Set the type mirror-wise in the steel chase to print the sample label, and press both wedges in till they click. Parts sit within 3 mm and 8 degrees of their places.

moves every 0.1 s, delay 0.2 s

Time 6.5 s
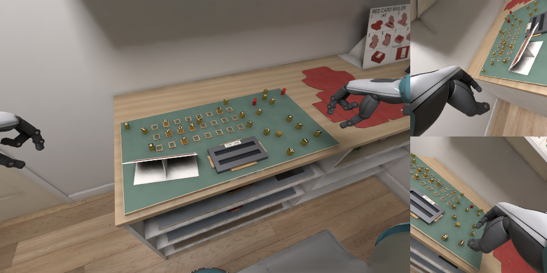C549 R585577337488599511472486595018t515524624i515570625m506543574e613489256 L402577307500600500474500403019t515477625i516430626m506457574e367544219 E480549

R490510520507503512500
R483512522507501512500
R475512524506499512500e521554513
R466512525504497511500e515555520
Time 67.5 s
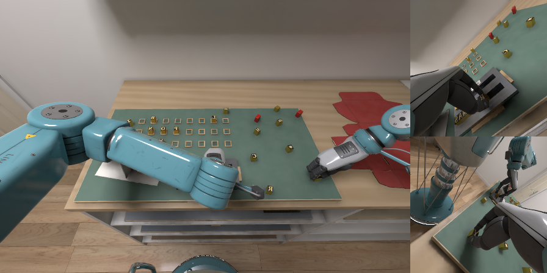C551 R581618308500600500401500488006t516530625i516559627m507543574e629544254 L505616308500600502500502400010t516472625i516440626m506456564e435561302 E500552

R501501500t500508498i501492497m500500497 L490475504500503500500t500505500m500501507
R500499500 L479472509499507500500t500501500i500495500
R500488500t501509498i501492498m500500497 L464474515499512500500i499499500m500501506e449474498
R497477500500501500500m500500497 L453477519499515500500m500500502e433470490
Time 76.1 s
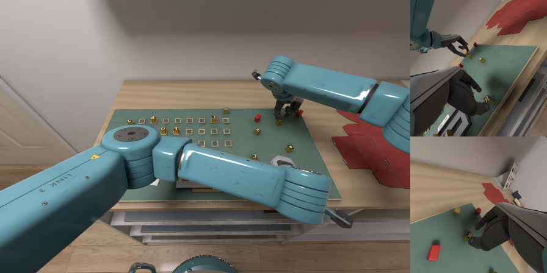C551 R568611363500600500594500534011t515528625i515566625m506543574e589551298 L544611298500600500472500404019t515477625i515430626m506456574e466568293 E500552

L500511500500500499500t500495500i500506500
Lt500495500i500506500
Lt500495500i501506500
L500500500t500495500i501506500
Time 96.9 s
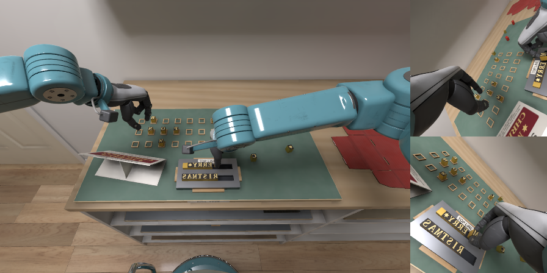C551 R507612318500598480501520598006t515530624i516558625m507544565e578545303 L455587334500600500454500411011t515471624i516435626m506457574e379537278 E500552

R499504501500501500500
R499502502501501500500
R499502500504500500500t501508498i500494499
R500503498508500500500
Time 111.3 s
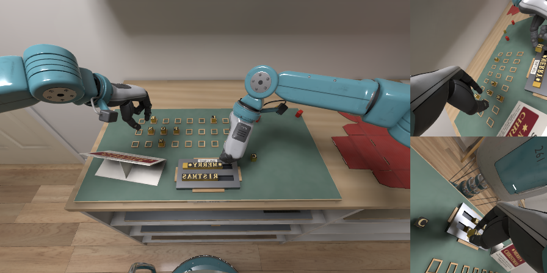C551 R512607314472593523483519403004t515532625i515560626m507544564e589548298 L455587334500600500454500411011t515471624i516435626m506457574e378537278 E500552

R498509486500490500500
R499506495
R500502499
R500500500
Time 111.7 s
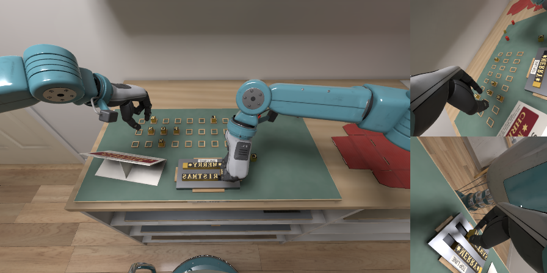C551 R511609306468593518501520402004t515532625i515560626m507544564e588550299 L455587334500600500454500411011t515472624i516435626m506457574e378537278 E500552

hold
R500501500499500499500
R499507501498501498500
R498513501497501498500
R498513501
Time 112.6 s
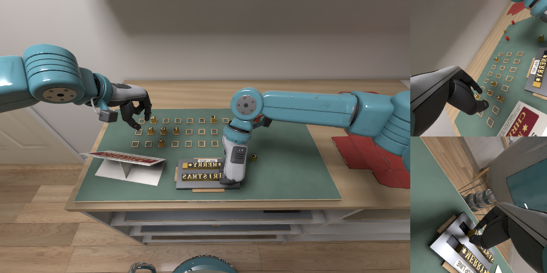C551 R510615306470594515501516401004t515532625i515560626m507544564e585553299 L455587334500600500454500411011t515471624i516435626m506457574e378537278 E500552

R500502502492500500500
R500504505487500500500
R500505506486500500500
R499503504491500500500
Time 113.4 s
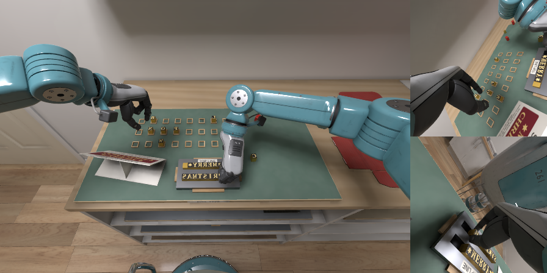C551 R510617308470595497501497400004t515532625i515560626m507544564e580557300 L455587334500600500454500411011t515471624i516435626m506457574e378537278 E500552

Rt500502499i500498499m500501500 Lt500505500i499495500
Rt500499500i500501500m500499500
Ri500501500m500499500 Li500497500
R500499500t500498500i500501500
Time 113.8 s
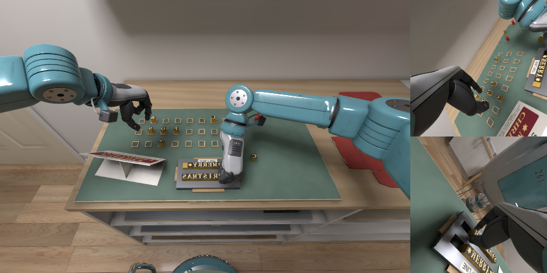C551 R510617307471596497501497400006t515532625i515561626m507544564e579557300 L455587334500600500454500411017t515475624i515431626m506457574e378537278 E500552

R500496500t500497500i499502500
R500489500t500494500i499506499m500500501e502492501
R500482501500502500500t501496500i500505499m500500505e504488502
R504479505500508500500t500499500i500502499m500500504
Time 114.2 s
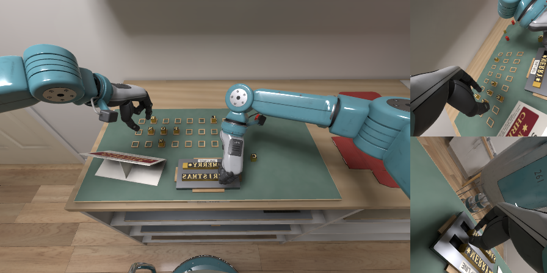C551 R510615307471596497501497400010t515529625i515564626m507544565e580555300 L455587334500600500454500411018t515476624i515430626m506457574e378537278 E500552

R508481509500515499500t500501500
R513488515500525498500m500500502
R516496520500534498500
R519500523500538497500m500500502e533494485
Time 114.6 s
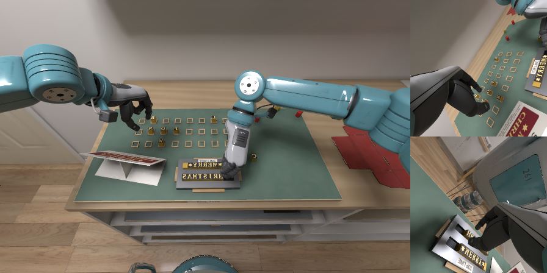C551 R513607311473596504479498402012t515528625i515566625m507543569e587551299 L455587334500600500454500411018t515476624i515430626m506457574e378537278 E500552

R519500524501539496500i500499500m500500502e531491484
R518500524502539495500m500500502e528490484
R518500523502540495500m499500502e524490486 L501501500
R518500524501540494500m499500502e520488488 L510503499500498500500
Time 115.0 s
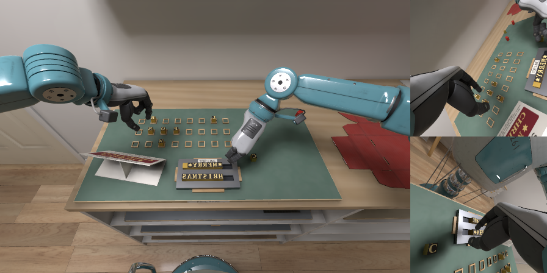C551 R521607322484597518430502429012t515528625i515566625m507543571e600549292 L455587334501600500454500411018t515476624i515430626m506457574e378537278 E500552

R518500524500540493500m500500502 L521505498500496500500
R517499525500540492500m500500502 L538509496500493501500
R517500525499540492500 L553513495500490501500e543506540
R518500526498541491500m500501501 L561515494500489500500e554508542
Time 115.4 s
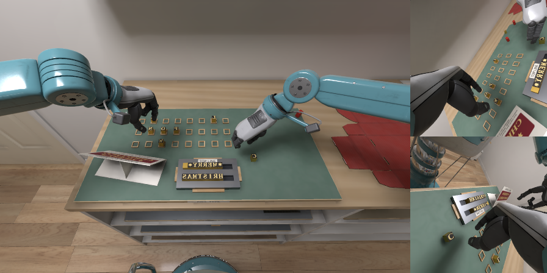C551 R530607332507597522403511479012t515528625i515566625m506543573e606543289 L464589333500600500460500409018t515476624i515430626m506457574e385538285 E500552

R518500526496541491500 L562516494501489500500e561511538
R518500527495540492500 L562516493501489500500e566513532
R518500527495540494500 L562515493500488500500e569513525
R519500527495540496500 L563515493500488500500e571514517
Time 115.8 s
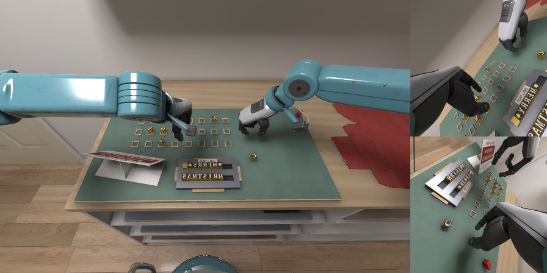C551 R538607343528596506409524535012t515528625i515566625m506544574e603538291 L489595330500600500475500403018t515476624i515430626m506457574e410542301 E500552

R520500527496540499500 L563515493501489500500e572514509
R521500526498539502500 L562516493501489499500e572515501
R522500526501538504500 L561515494500489499500e570523492
R521500525503538504500 L557516494500490500500e565523486
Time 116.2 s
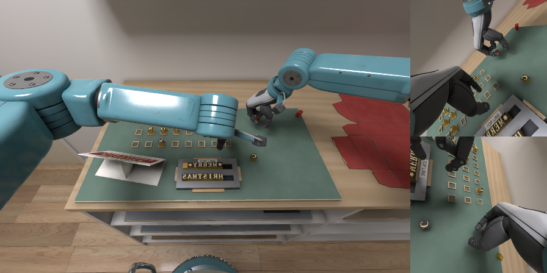C551 R547607353526595484444529577012t515528625i515566625m506544574e599537294 L516602328499600500492500400018t515476624i515430626m506457574e440549305 E500552

R521500525506538505500 L549517494500491500500e557516483
R521499524509538504500 L532517496501494499500
R522499523511538504500 L516516498
R520500524512538502500 L505511500e505510495
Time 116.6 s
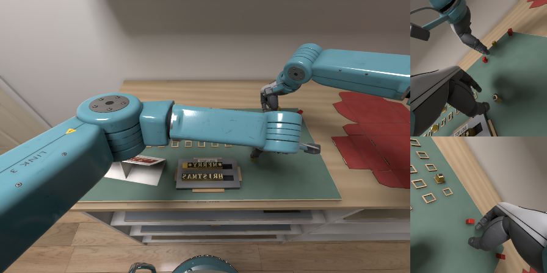C551 R555607364509598481492520598012t515528625i515566625m506544574e598538294 L535609325499600500506500400018t515476624i515430626m506457574e463556299 E500552

R520500524511538501500 Le500506498
R520500524509538500500 L500501500500500500500
R520500523508538499500
R518503521506535499500e469505515
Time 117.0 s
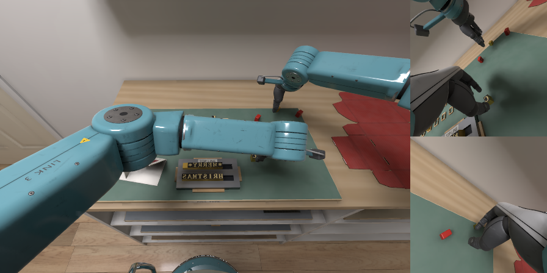C551 R564607374500600493545506589012t515528625i515566625m506544574e594540297 L537612325500600500506500400018t515476624i515430626m506457574e465558297 E500552

R515506519504530499500
R510510513502520500500
R504515505501510500500
R502510501 L500499500
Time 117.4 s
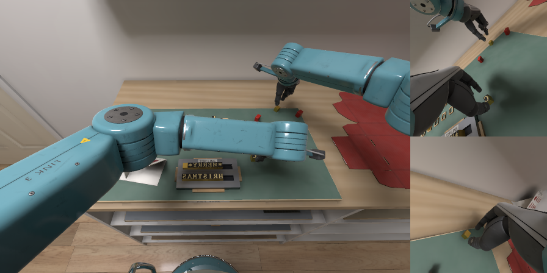C551 R570610382499600499578501563012t515528625i515566625m506544574e582543302 L537612325500600500506500400018t515476624i515430626m506457574e465558297 E500552

R500504500
hold
hold
Rt500496500i500505500 L500510501t500495500i500506499e499511496
R500500500500501500500 L500518501500501500500e499519494
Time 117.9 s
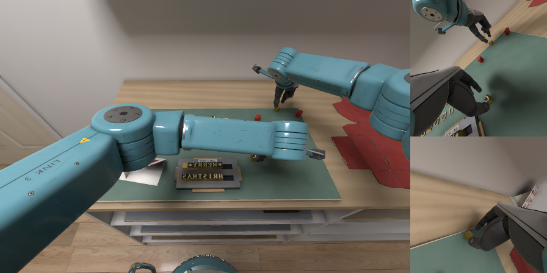C551 R571612383499600500580500560012t515528625i515566625m506544574e580545302 L537612325500600500506500400018t515476624i515430626m506457574e465558298 E500552

L500517501t500495500i500506500e499516494
R500500500500500500500 L500511501t500496500i500504500
Lt500496500i500504500
L500502499i500505500
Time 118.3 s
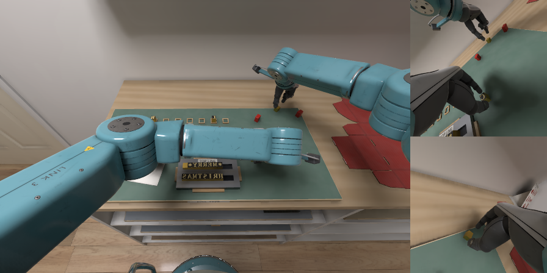C551 R571612383499600500580500560018t515524625i515570625m506544574e580545302 L537617325500600500505500400010t515471624i515436625m506457574e465564295 E500552

Lt500496500
Lt500501500i500501500
Lt500496499i500504499m500500499
L500498500t500494498i501506498m500500497
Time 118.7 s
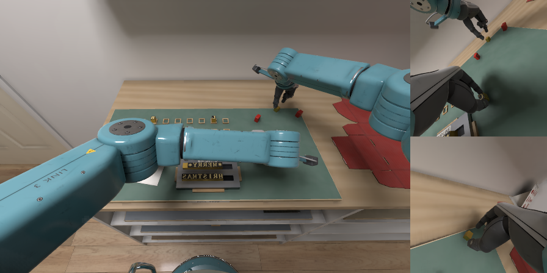C551 R571612383500600500580500560018t515524625i515570625m506544574e580545302 L537618325500600500505500400006t515469625i515439626m506457574e465564295 E500552

L500488500
L499477499t501493498i501506498m500500497
L491473494498500499500m500500497e489486510
L482476488495501499500m500500497e480486512
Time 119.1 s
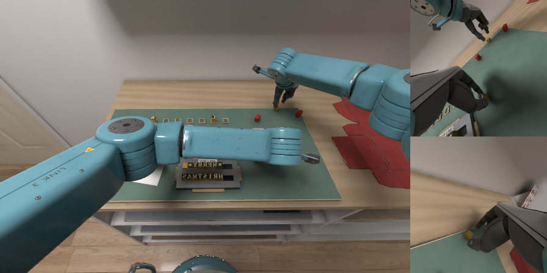C551 R571612382499600500580500560018t515524625i515570625m506544574e580545302 L537613325500600500505500400005t515468624i516440625m506456571e464562296 E500552

L469485479492502500500m500500497e469495511
L460495473490502500500e461500510
L459501472490502500500m500500497e460503508
L464504475491502501500e465505503
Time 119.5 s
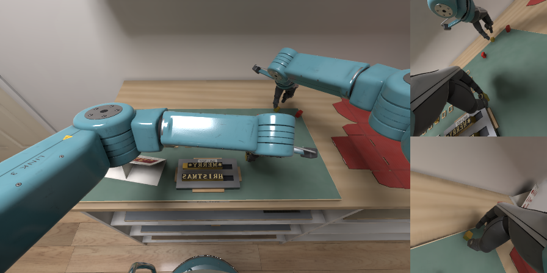C551 R571612383499600500580500560018t515524625i515570625m506544574e580545302 L525607317501600491503491400005t515468624i516440625m506456568e452560301 E500552

L476507483493501501500e477507500
L488509491e488506499
L496507496
L499502499499500500500
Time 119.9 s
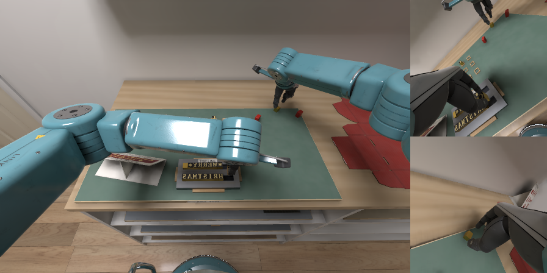C551 R571612382500600500580500560018t515524625i515570625m506544574e580545302 L514609309500598482501482402005t515468624i516440625m506456565e442562302 E500552

L500500500
hold
L500501500
L499507499502500501500
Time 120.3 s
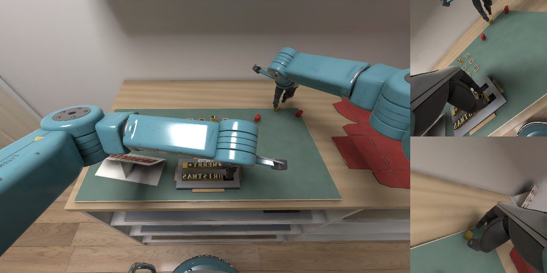C551 R571612382500600500580500560018t515524625i515570625m506544574e580545302 L514610309501598481501481402005t515468624i516440625m506456565e441562302 E500552

L498512499503499502500
L498512499
L499509500501500500500
L499504501
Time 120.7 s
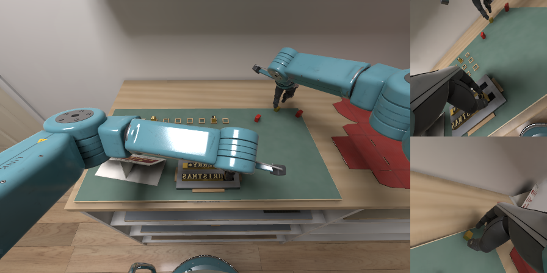C551 R571612382499600500580500560018t515524625i515570625m506544574e580545302 L514614308499599483502483401005t515468624i516440625m506456565e442564301 E500552

L499502502501500500500
L500501500504500500500
L500502498508500500500
L500504496512500500500
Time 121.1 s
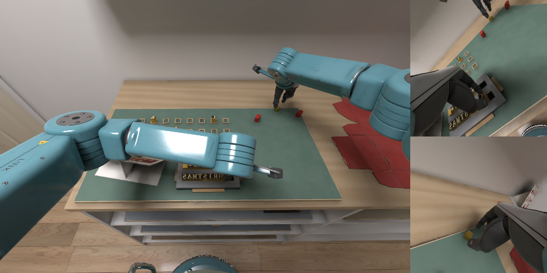C551 R571612382500600500580500560018t515524625i515570625m506544574e580545302 L513615309499599486502486401005t515468624i516440625m506456565e441564301 E500552

L500505495514500500500
L499504496510500500500
hold
L499501500
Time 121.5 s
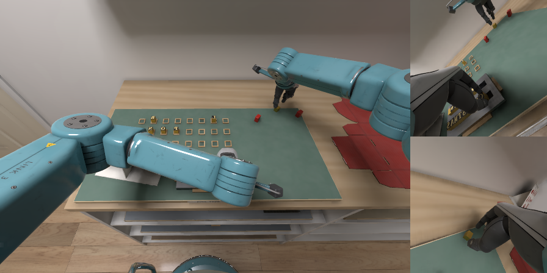C551 R571612382499600500580500560018t515524625i515570625m506544574e580545302 L513617308499600503502503400005t515468624i516440625m506456565e443566300 E500552

hold
hold
hold
hold
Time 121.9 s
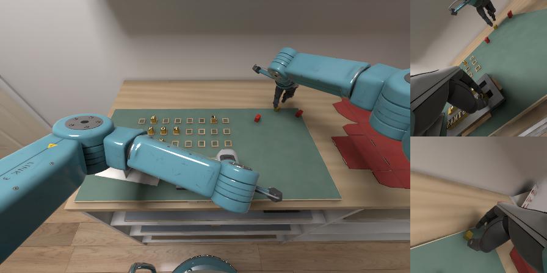C551 R571612382499600500580500560018t515524625i515570625m506544574e580545302 L513617308499600503502503400005t516468624i516440625m506456565e443566300 E500552

hold
hold
hold
hold
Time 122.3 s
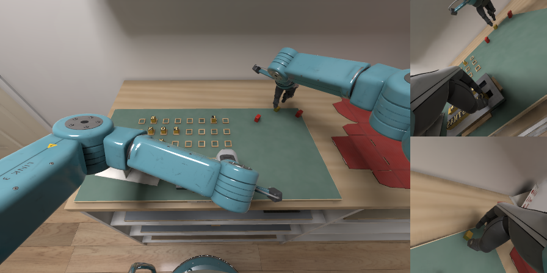C551 R571612382499600500580500560018t515524625i515570625m506544574e580545302 L513617308499600503502503400005t516467624i516440625m506456565e443566300 E500552

hold
R500509502t501505500i500498500 L500501500500500501500t500495499m500499499
R500517503t501507500i500495500 Lt500498500i500502500m500500499
R500517502t500507500 L500500500t500501500i500499500m500501500
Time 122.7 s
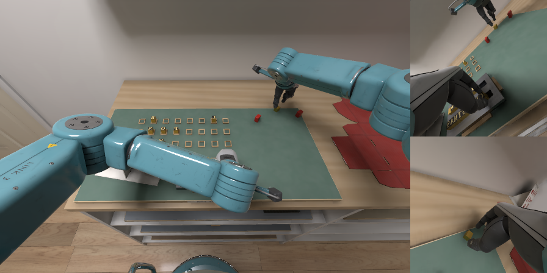C551 R571613383499600500580500560017t515525625i515570625m506544574e579546302 L513617308499600503502503400005t516467624i516440625m506456565e443566300 E500552

R500511501t500506500i500495500 Lt500502500i500499500m500501501
Rt500505500i500495500 L500499500t500502500i500499500
R500502500t500505500i500495500 L500496500500500499500t500503500i500498500
Rt500505500i501495500 L500488500t500506500i500494500m500500501e499492503
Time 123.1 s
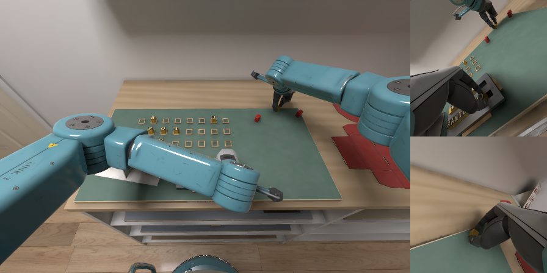C551 R571618383500600500580500560006t515533625i515564626m506544574e577549303 L513617308498600503502503400007t516469624i516438626m506457566e443566300 E500552

Rt500503499i500497499 L498480501t500506500i500493499m500501503e498487505
Rt501507498i501494498m500500498 L489474504500503500500t500505500m500502504
R500499500i501493497m500500497 L477473509500506500500i500497500m500502504
R499488500500500499500t500508497i501492498m500500497 L461475514500509500500m500499505
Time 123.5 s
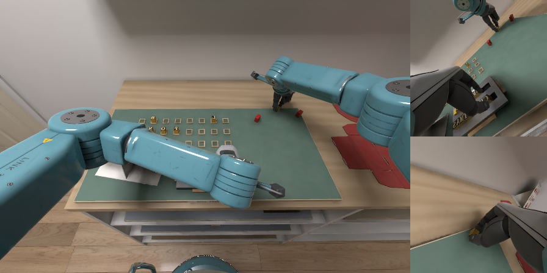C551 R571619383499600500580500560004t515534625i515562626m506544574e577549303 L511609308499600503500503400015t516475624i516431625m506458568e441562302 E500552

R498476499500499500500m500500497 L448479518499511500500m500498504
R492471491500496501500m500500497 L442480520499513500500m500498503e423475489
R484473481499492501500 L441480521499514500500e423473479
R473484468497487502500m500500497e528482491 L442480521499514501500e427475469
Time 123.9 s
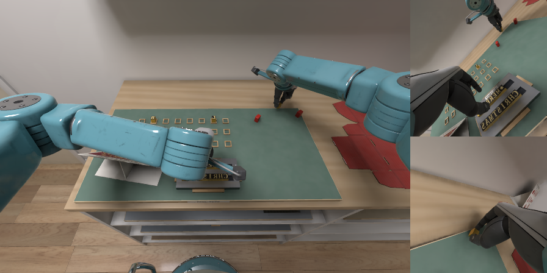C551 R569611382499600500578500562003t515535624i515562626m507544570e581544302 L491600315500600502485502401018t515476624i516430625m507457573e415553301 E500552

R464494457496483503500e527486489 L441480521499513501500e433478461
R460500451496481504500m500500497e524492489 L441480521499513500500e440479456
R459500451496480504500e518495491 L441480521499513500500e449481454
R458501451495480503500t501508498m500500497 L441481521500513500500e459484454
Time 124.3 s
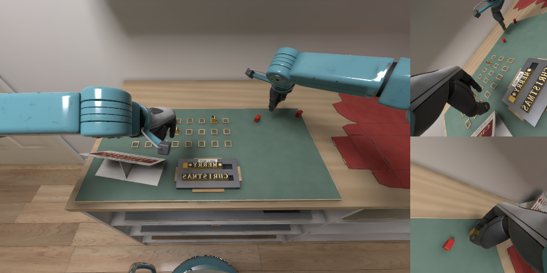C551 R553607363496600495560506580004t515534624i515562626m507544567e592539298 L464590325500600501463501407018t515476624i516430625m507456574e386543286 E500552

R458500451495480502500 L442481522500513500500
R458501451495480502500 L446482520500513500500
R458501452496479502500 L454484517500511501500
R457501451496479501500e491499505 L470490511500507501500
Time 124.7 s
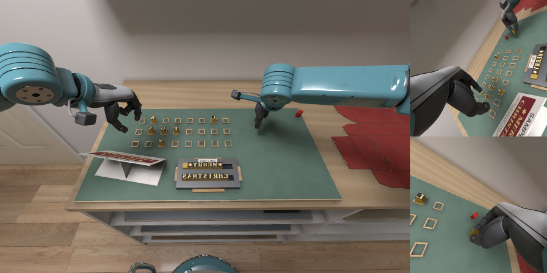C551 R538606345495599489537512592004t515535624i515562626m507544564e596538296 L443583333501600501448501414018t515476624i516430625m507456574e372537268 E500552

R458500452496480501500e486498507 L485496505499504501500
R461502456496482501500e483500508
R467505462497485500500e483504508 L499500500
R479508475498490500500e486505506
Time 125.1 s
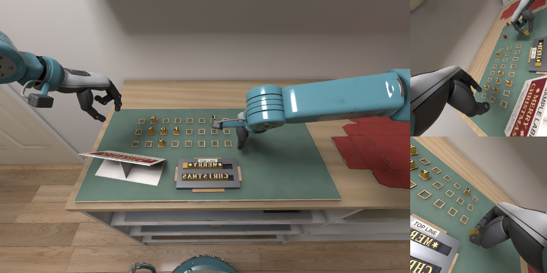C551 R521607325498599483509517598003t515535624i515562626m507544564e590538299 L434580336500600500442500418018t515476624i516430625m507456574e370537265 E500552

R489510488498495500500
R496507496
hold
R500500500
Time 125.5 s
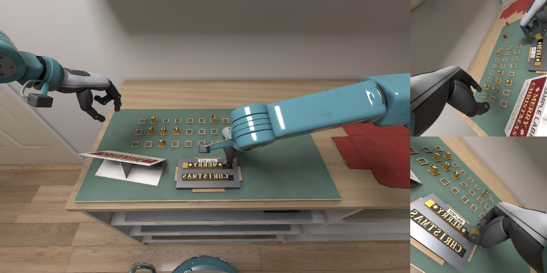C551 R515610318500598481500519598003t515535624i515562626m507544564e586540301 L434580336500600500442500418018t515476624i516430625m507456574e370537265 E500552

hold
R500501500
R499507499502500501500
R498512498504500501500
R497512498
R498509500502500500500
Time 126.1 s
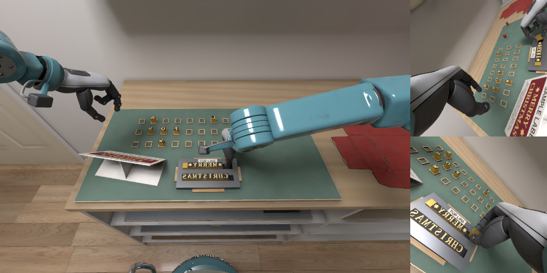C551 R514613318499599484500516599003t515535624i515562626m507544564e586542301 L434580336500600500442500418018t515476624i516430625m507456574e370537265 E500552

R499505502
R500502502
R500502500504500500500
R500503498509500500500
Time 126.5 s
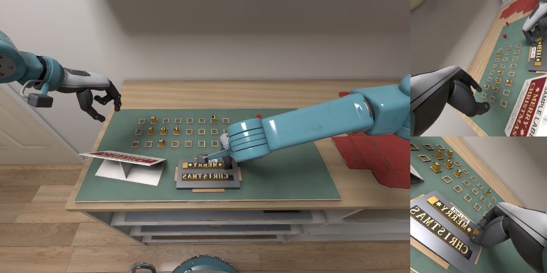C551 R513615318499599485500515599004t515534624i515562626m507544564e585544301 L434580336500600500442500418018t515476624i516430625m507456574e370537265 E500552

R500504496512501500500
R500503495513501500500
R499502497509500500500
R497501499
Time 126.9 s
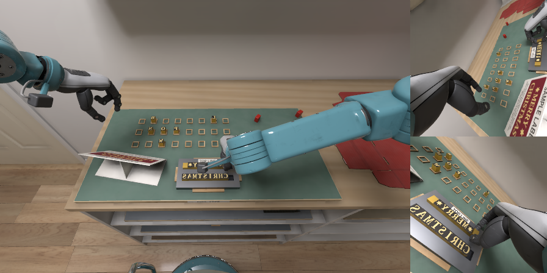C551 R514617317499600498500502600004t515534624i515562626m507544564e583547301 L434580336500600500442500418018t515476624i516430625m507456574e370537265 E500552

hold
R499502500500500500500
Re498498501
Rt503507498
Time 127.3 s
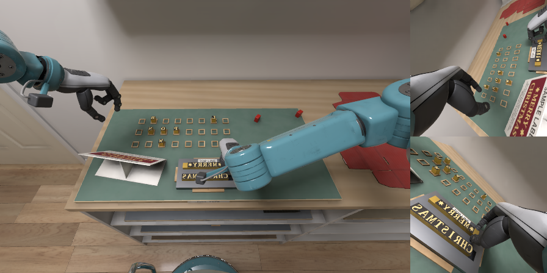C551 R513617317499600504500496600004t514534624i515562626m507544564e583548301 L434580336500600500442500418018t515476624i516430625m507456574e370537265 E500552

hold
hold
hold
hold
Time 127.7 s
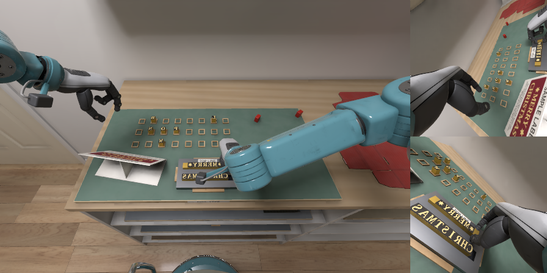C551 R513617317499600504500496600004t515534624i515562626m507544564e582547301 L434580336500600500442500418018t515476624i516430625m507456574e370537265 E500552

hold
hold
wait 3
Rt501504499i500495499
R500501499500500501500t500501500i500499500
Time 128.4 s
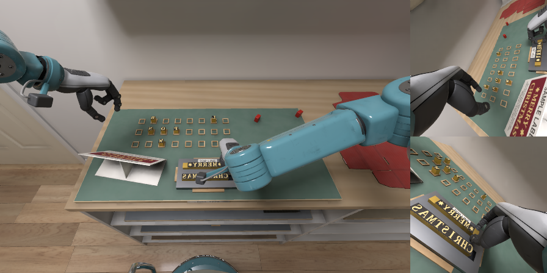C551 R513617317499600504500496600004t515534624i515562626m507544564e582547301 L434580336500600500442500418018t515476624i516430625m507456574e370537265 E500552

Rt500499500i500501500
R500501500500500499500t500498500i500501500
R500500500t500497500i500502499
R500496500t500496500
